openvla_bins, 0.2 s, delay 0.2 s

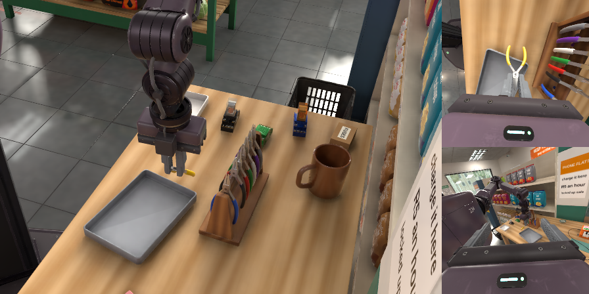R -506 -83 564, 87 -23 44, 46 70 -54, 110. L -86 38 921, -2 70 72, 97 19 -16, 12. Camera 729, 5 -76 -65

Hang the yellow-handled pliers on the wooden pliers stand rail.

127 128 128 128 128 128 255 132 103 106 113 126 131 25
